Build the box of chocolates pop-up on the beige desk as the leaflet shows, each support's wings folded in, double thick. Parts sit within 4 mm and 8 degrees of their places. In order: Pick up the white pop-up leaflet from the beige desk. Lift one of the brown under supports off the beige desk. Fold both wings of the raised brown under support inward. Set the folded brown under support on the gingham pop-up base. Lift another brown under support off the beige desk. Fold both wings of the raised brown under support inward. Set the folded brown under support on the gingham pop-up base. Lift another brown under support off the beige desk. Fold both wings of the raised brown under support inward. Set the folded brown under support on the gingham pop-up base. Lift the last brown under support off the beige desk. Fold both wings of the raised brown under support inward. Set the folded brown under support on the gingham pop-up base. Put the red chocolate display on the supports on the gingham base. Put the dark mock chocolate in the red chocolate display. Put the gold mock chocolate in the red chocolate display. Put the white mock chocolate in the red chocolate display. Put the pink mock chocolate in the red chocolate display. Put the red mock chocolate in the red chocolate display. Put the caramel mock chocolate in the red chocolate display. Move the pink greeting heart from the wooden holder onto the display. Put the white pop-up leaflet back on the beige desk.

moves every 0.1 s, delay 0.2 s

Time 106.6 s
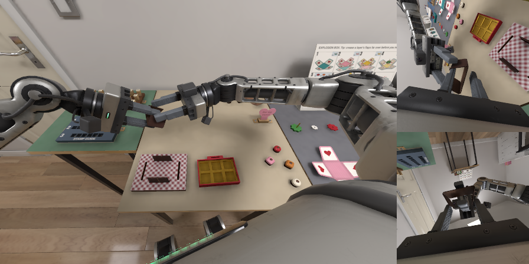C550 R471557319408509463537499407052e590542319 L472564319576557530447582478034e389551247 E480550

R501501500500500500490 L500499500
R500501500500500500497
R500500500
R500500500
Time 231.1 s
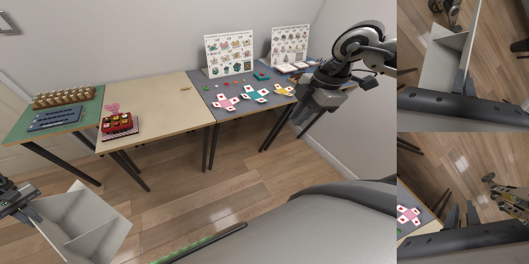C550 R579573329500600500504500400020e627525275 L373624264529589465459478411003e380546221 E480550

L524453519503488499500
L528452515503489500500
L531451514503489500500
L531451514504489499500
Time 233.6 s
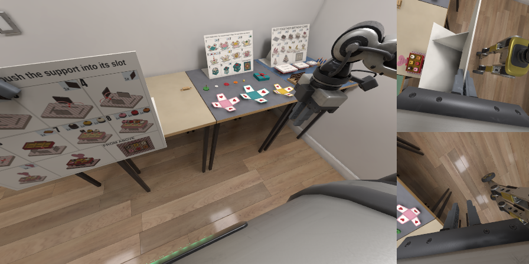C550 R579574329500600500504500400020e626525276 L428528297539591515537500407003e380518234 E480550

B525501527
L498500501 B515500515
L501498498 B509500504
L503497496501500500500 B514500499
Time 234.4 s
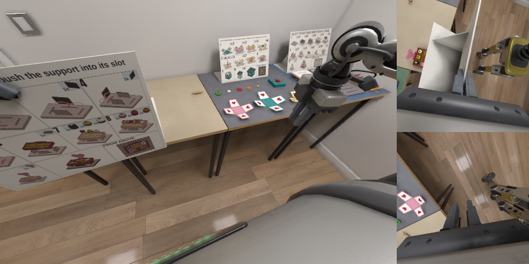C549 R579574329500600500504500400020e626526276 L428528297539591516537500407003e379518235 E480550

B562500500
R500500501 B564500500
B564500500
B561500500
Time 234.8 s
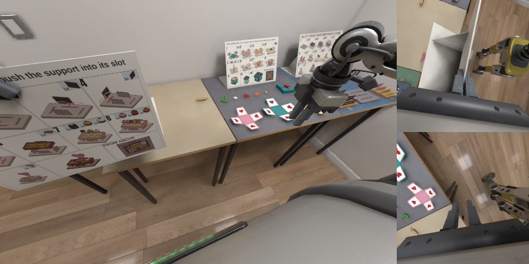C550 R579574329500600500504500400020e626525275 L428528297539591516537500407003e380518234 E480550

B556500500
B548500500
B539500500
B527500500
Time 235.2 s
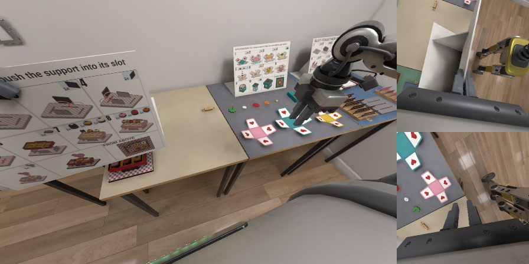C550 R579574329500600500504500400020e627525275 L428528297539591515537500407003e380518234 E480550

B515500500
B507500497
B513500484
B528499466
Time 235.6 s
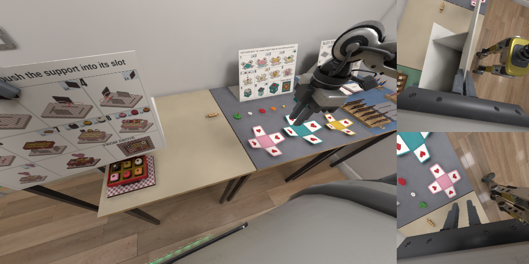C550 R579574329500600500504500400020e627525275 L428529297540591515537500407003e380518234 E480550

B544498451
R500502503 L500501506 B553497442
B555497439
R502500499 B550498444
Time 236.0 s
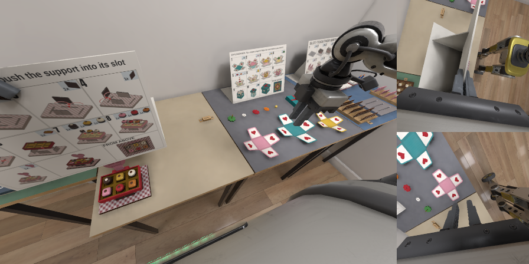C549 R579574329500600500504500400020e626525275 L428528297539591516537500407003e380518234 E480550

B539499455
B524499472
R500499498 B510499490
R499499498 L500498495 B506500500
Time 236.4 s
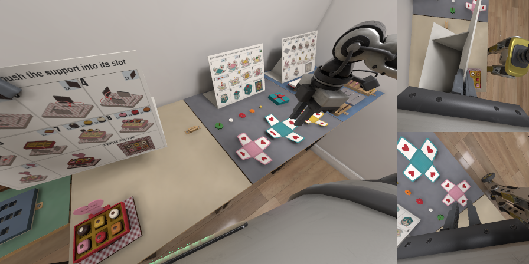C550 R579574328500600500504500400020e627525274 L428529297540591515537500407003e380518235 E480550

R499499499 B508500502
L499500501 B509500500
hold
hold
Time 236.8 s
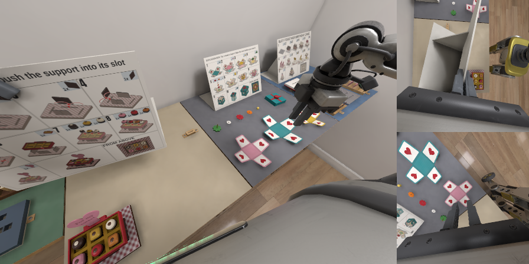C549 R579574329500600500504500400020e627525276 L428528297539591516537500407003e380518235 E480550

hold
hold
hold
hold
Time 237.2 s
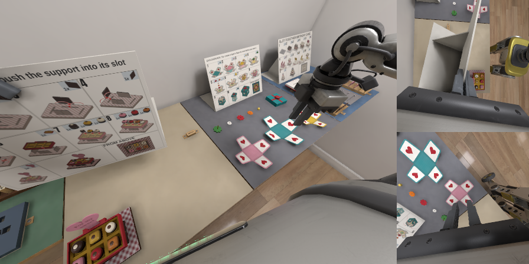C549 R579574329500600500504500400020e626525276 L428528297539591516537500407003e380518234 E480550

hold
L501504506498499499500
L502510514494497497500
L504519526490495495500
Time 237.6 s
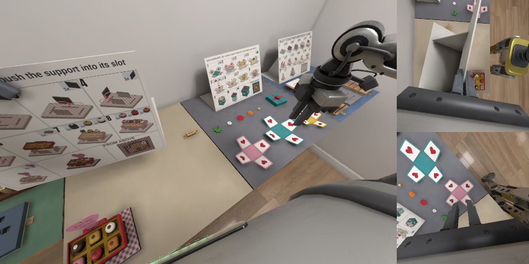C550 R579574329500600500504500400020e626525275 L428528297540591515537500407003e380518235 E480550

L505525534487493494500
L506530538485492494500
L506531537485493494500
L505532530488495495500
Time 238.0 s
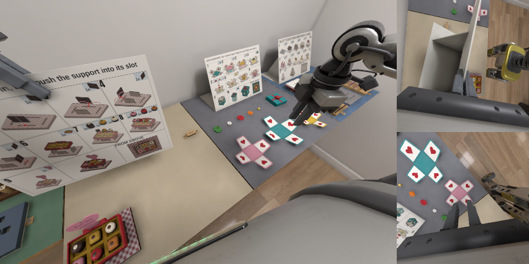C550 R579574329500600500504500400020e626525275 L430536307545589506542484411003e383520244 E480550

L503534523491497496500
L502534518493498496500
L502534516494499497500
L502534514494500497500
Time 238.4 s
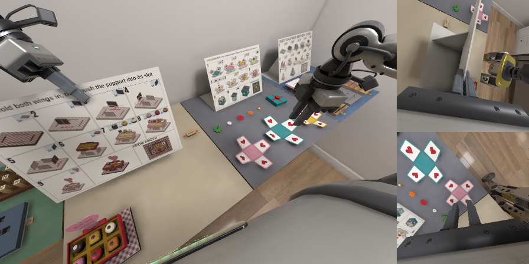C550 R579574329500600500504500400020e626525275 L431550320553585493547464419003e390525256 E480550

L502534513494500497500
L502531511495500498500
L502528509496500498500
L501522505
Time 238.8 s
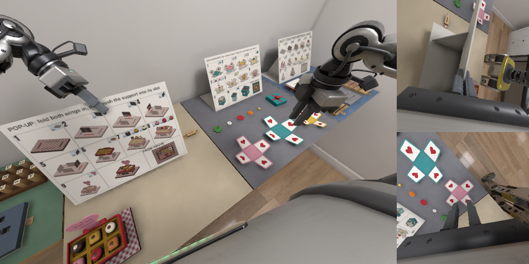C550 R579574329500600500504500400020e626525275 L432566327558581486545455423003e395532263 E480550

L500517502
L500512501
L500508500499500500500
L500506500
